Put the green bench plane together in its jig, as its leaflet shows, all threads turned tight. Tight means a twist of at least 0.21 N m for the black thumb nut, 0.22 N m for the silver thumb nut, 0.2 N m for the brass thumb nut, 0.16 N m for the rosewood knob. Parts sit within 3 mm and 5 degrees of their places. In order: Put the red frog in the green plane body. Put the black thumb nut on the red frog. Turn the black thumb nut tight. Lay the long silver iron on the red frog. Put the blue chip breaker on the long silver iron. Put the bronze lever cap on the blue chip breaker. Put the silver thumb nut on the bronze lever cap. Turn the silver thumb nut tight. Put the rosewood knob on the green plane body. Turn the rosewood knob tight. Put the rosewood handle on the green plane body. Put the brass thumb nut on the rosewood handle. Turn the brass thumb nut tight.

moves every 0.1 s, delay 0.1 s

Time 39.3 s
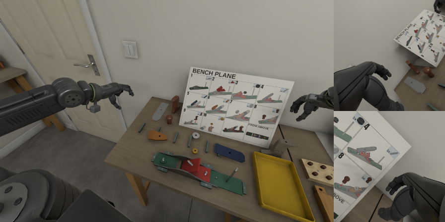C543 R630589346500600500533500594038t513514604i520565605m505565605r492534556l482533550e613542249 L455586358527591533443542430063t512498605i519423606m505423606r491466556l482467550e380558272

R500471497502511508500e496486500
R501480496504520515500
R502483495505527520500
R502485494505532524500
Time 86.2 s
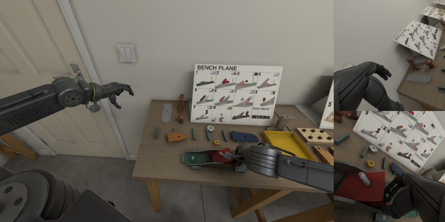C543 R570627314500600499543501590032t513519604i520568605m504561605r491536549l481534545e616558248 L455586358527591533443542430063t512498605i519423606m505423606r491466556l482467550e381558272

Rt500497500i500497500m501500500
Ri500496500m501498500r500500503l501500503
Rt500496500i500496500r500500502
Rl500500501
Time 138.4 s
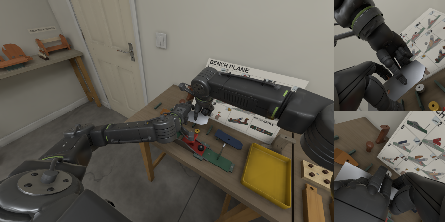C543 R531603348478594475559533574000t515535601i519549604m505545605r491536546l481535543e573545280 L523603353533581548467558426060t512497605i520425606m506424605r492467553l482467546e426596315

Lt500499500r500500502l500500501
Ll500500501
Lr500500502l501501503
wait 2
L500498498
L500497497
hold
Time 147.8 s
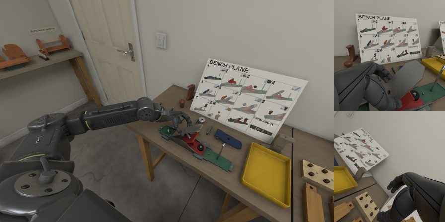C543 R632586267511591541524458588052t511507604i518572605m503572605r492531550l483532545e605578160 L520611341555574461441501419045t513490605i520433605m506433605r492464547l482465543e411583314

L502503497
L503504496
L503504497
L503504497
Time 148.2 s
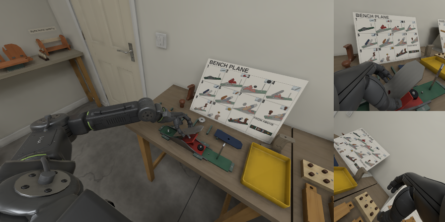C543 R632586267511591541524458588052t511507604i518572605m503572605r492531550l483532545e605578160 L521613340555574461441501419045t513490605i520433605m506433605r492464547l482465543e412584314

L503504497
L503503496
L503503496t501478496i500510499
L503504496
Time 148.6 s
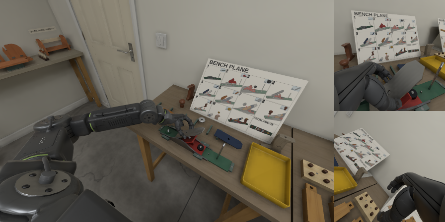C543 R632586267511591541524458588052t511507604i518572605m503572605r492531550l483532545e605578160 L522614339555574461441501419045t513490605i520433605m506433605r492464547l482465543e413585314

L503504496
L503504496
L503504497
L503504497
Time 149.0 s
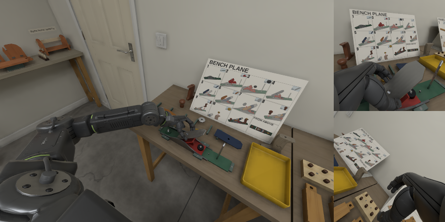C543 R632586267511591541524458588052t511507604i518572605m503572605r492531550l483532545e605578160 L524616338555574461441501419045t512490605i520433605m506433605r492464547l482465543e414586314

L503504497
L503503496
L503503496
L503503496
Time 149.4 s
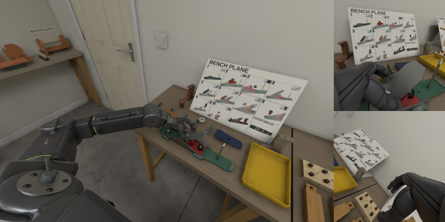C543 R632586267511591541524458588052t511507604i518572605m503572605r492531550l483532545e605578160 L525617337555574461441501419045t512490605i520433605m506433605r492464547l482465543e415588314

L502503497
hold
hold
hold
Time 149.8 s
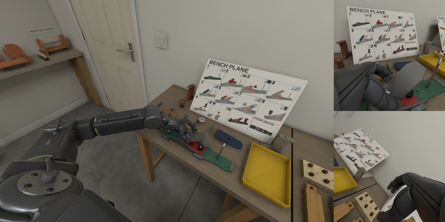C543 R632586267511591541524458588052t511507604i518572605m503572605r492531550l483532545e605578160 L526618337555574461442501419045t512490605i520433605m506433605r492464547l482465543e415588314

Lt502489499i499505500m499506499
Lt499500500i500501500m500501500
Lt500501500i500499500m500499500
Lt500501500i500499500m500499500
Lt500502500i500498500m500498500
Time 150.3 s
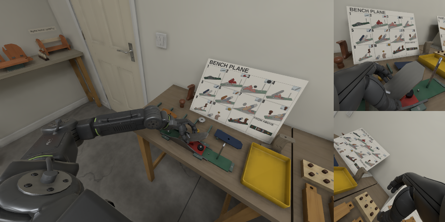C543 R632586267511591541524458588052t511507604i518572605m503572605r492531550l483532545e605578160 L526618336555574461441501419049t511492605i520430605m506431605r492464547l482465543e415589314

Lt500502500i500498500m500497500
Lt501504500i500495500m500495500r500502502l500500502
Lt501503500r500502503l500501503
Lt501501500i500498500m500498500r500502506l501502503
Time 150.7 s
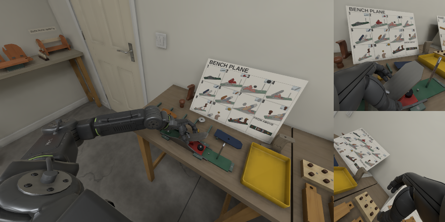C543 R632586267511591541524458587052t511507604i518572605m503572605r492531550l483532545e605578160 L526619336555574461441501419057t512495605i520426605m506426605r492465549l482466545e415589314

Ll500501504
Li500501500r500501503
Lr500500502l500500503
Lr500500502
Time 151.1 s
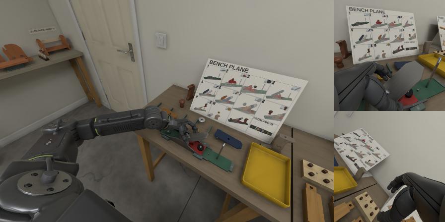C543 R632586267511591541524458588052t511507604i518572605m503572605r492531550l483532545e605578160 L526619336555574461441501419057t512495605i520426605m506426605r492466554l482467549e415589314

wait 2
L493488505501500501500t500502500i500498500m500499500
L489475510502500502500
L493456515509500504500
L504445516516499506500m500499500
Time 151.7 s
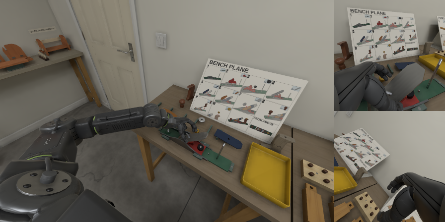C543 R632586267511591541524458588052t511507604i518572605m503572605r492531550l483532545e605578160 L524614339554576462441501419059t512497605i520425605m506425605r492466555l482467550e414585315

L526444512523498510500
L547452506527496512500
L565466499526495516500e587495536
L575479494522495519500e600479534
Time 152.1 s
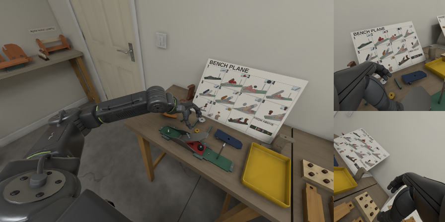C543 R633586267511591541524458588052t511507604i518572605m503572605r492531550l483532545e605578160 L533598343544588484442515420060t512497605i520424605m506424605r492466555l482467550e431583325

L579495491516495524500e607458528
L578508489512495528500e610443516
L572525490509496530500e605438502
R498499499 L563537492507497529500e600446487
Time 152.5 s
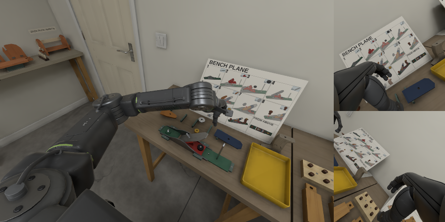C543 R632586267511591540524458588052t511507604i518572605m503572605r492531550l483532545e605578160 L558597342518598502442512419060t512497605i520424605m506424605r492466555l482467550e466568332

L547547496506498523500e581461480
L531549499505499516500e560477479
L515545501e536492485
L505537502502500503500
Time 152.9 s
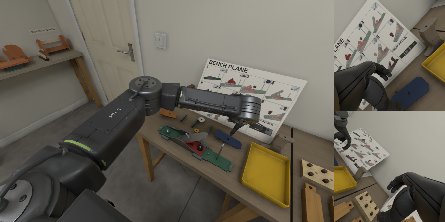C543 R632586267511591541524458587052t511507604i518572605m503572605r492531550l483532545e604578160 L572612341492599507442501418060t512497605i520424605m506424605r492466555l482467550e488558327

L499524502
L498512501
hold
hold
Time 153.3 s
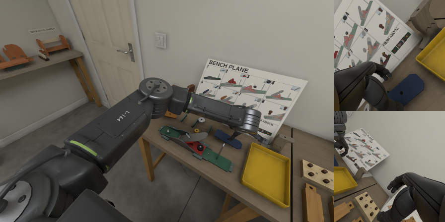C543 R632586267511591541524458588052t511507604i518572605m503572605r492531550l483532545e605578160 L573620341490599508442501418060t512497605i520424605m506424605r492466555l482467550e489559326

hold
L499500499
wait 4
L498507500
L497515501
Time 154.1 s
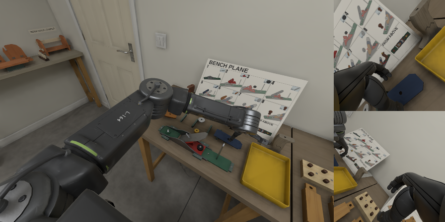C543 R632586267511591541524458587052t511507604i518572605m503572605r492531550l483532545e605578160 L573621341490599508442501418060t512497605i520424605m506424605r492466555l482467550e489560326

L496521502
L496522502
L496519501
L496515501
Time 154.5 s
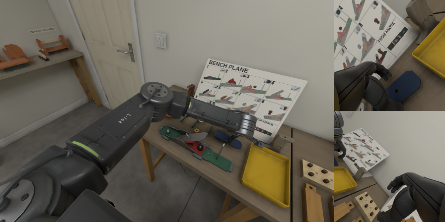C543 R632586267511591541524458587052t511507604i518572605m503572605r492531550l483532545e605578160 L573628342490599508442501418060t512497605i520424605m506424605r492466555l482467550e489564325

L497509500
hold
hold
hold
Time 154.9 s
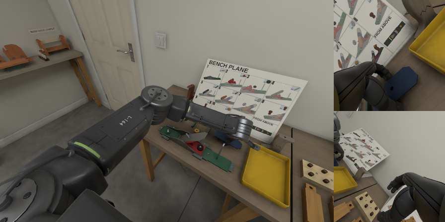C543 R632586267511591541524458587052t511507604i518572605m503572605r492531550l483532545e605578160 L572631342490599508442501418060t512497605i520424605m506424605r492466555l482467550e489566325

hold
Lt500495500i500505500m500505500
hold
Li500505500m500505500
Lt500496500i500505500m500505500
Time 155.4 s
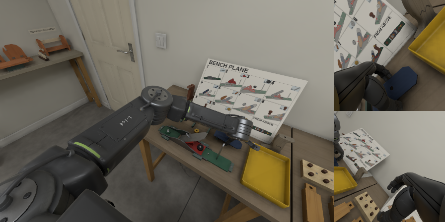C543 R632586267511591541524458587052t511507604i518572605m503572605r492531550l483532545e605578160 L572631342490599508442501418051t512493605i520429605m506429605r492466555l482467550e489566325

Lt500496500i500505500m500505500
Lt500496500i500505500m500505500
Lt500495500i500502500m500502499
Lt501486499i499505500m500505499r500499498l500500498
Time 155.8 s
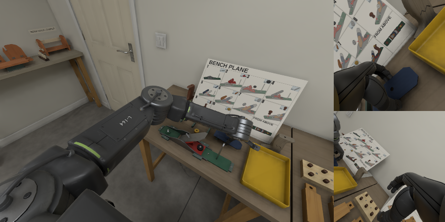C543 R632586267511591541524458587052t511507604i518572605m503572605r492531550l483532545e604578160 L572631342490599508442501418047t512492605i520432605m506432606r492466555l482467550e489566325

Lt502478497i499509499m499509498r500500497
Li499510499l501500498
Lt502478496i499512498m499512497r500500498l501499498
Lt501478496m500512497r500500498
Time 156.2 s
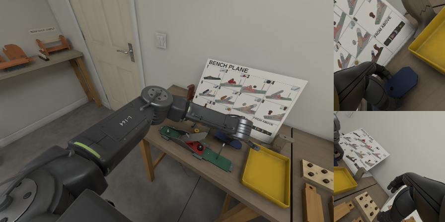C543 R632586267511591541524458587052t511507604i518572605m503572605r492531550l483532545e604578160 L572631342490599508442501418045t513490605i520433605m505433605r492466551l483466546e489566325

Lr500500498l500500498
Lr500500498l500500498
hold
Lm500511498r500500498l500500498
hold
hold
Lr500499499l500499499
L499498500
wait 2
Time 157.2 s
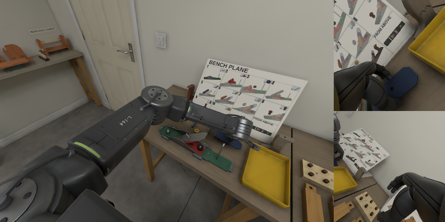C543 R632586267511591541524458587052t511507604i518572605m503572605r492531550l483532545e605578160 L572630342490599508442501418045t513490605i520433605m506433605r492465548l482466543e489566325

Lr499499499l500499500
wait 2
L498498499
L498497499
L498495500
L499492500
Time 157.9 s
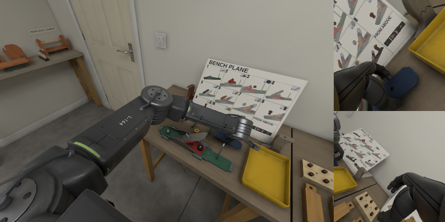C543 R632586267511591541524458587052t511507604i518572605m503572605r492531550l483532545e604578160 L572630342490599508442501418045t513490605i520433605m506433605r491465547l482465543e489565325

L498484500
L495475500499500498500e492484505
L486458501498500493500
L475445502498501487500
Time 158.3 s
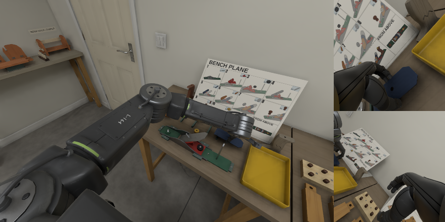C543 R632586267511591541524458587052t511507604i518572605m503572605r492531550l483532545e604578160 L571623342493599508442502418045t513490605i520433605m506433605r491465547l482465543e486561327

L460440505498501479500
L446444506499502473500
L434455507497503470500e394499512
L427466507495505469500e387506500
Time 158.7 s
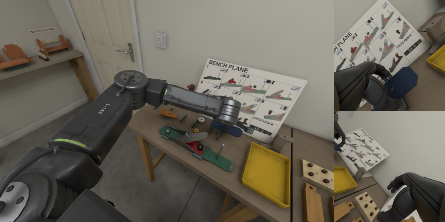C543 R632586267511591541524458587052t511507604i518572605m503572605r492531550l483532545e604578160 L559606344516599507443515419045t512490605i520433605m506433605r491465547l482465543e459556334

L423479508489506471500e386511485
L421491507484506475500e393509473
L422503506477506481500
L426513503472506485500
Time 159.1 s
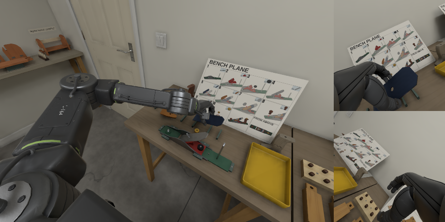C543 R632586267511591541524458587052t511507604i518572605m503572605r492531550l483532545e605578160 L533599346548587490444522420045t512490605i520433605m506433605r491465547l482465543e423558326

L440523499470504487500
L457530496473502489500
L478531493481500492500
L494528490489500495500
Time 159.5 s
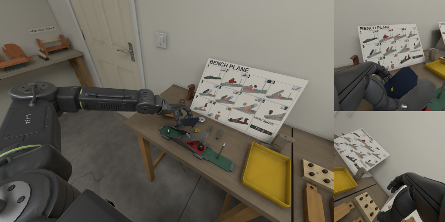C543 R632585267511591541524458587052t511507604i518572605m503572605r492531550l483532545e606578160 L518606344557574465442506419045t512490605i520433605m506433605r491465547l482465543e409560318

L502518492
hold
hold
hold
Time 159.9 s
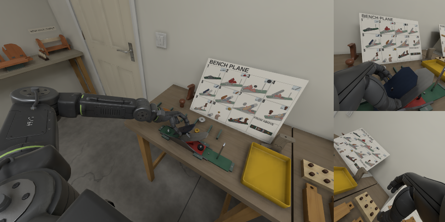C543 R632586267511591541524458588052t511507604i518572605m503572605r492531550l483532545e605578160 L517612342559570460443502418045t512490605i520433605m506433605r491465547l482465543e409561318

hold
L500499498500500502500
L501499498500499505500
L502499499500498506500t503477496r500499500
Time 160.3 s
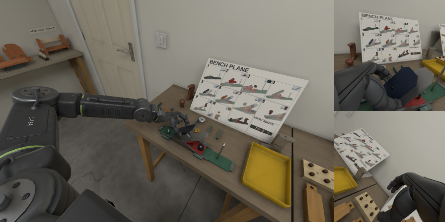C543 R632585267511591541524458588052t511507604i518572605m503572605r492531550l483532545e605578160 L518612342558571460443501418045t512490605i520433605m506433605r491465547l482465543e410561318

L502500499
L502501498e504497503
L502502497500500501500
L503503497
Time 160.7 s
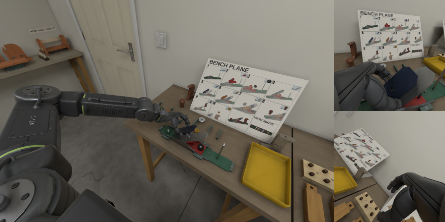C543 R632586267511591541524458588052t511507604i518572605m503572605r492531550l483532545e605578160 L519613341556573461444499417045t512490605i520433605m506433605r491464547l482465543e411561319

L503504497
L503504497
L503504496
L503504496
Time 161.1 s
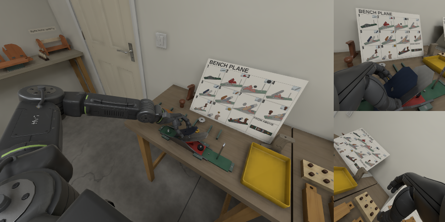C543 R632586267511591541524458588052t511507604i518572605m503572605r492531550l483532545e605578160 L520615341555574461444498417045t512490605i520433605m506433605r491464547l482465543e412562320

L503503496
L503503497
L503504497
L503504496
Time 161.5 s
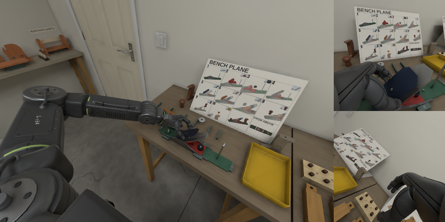C543 R632586267511591541524458588052t511507604i518572605m503572605r492531550l483532545e605578160 L521617340555574461444498417045t512490605i520433605m506433605r491464547l482465543e414563321

L503504496
L503503496
L503504497
L503504497
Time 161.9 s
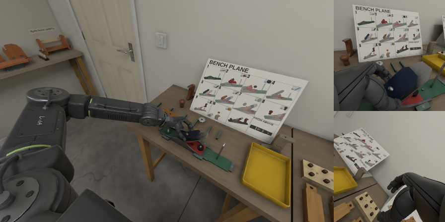C543 R632586267511591541524458588052t511507604i518572605m503572605r492531550l483532545e605578160 L522618339555574461444498417045t512490605i520433605m506433605r491464547l482465543e415564321

L503504497
L503503496
L503503496
L502503497
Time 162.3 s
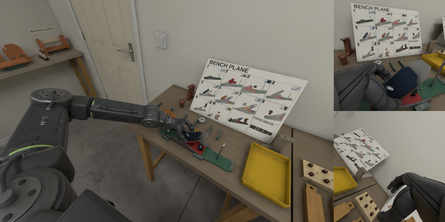C543 R632586267511591541524458588052t511507604i518572605m503572605r492531550l483532545e605578160 L524620338555574461444498417045t512490605i520433605m506433605r491464547l482465543e416565322

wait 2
L500500498
hold
Lt504478496m499511498
Lt503483497i500508499m499509498
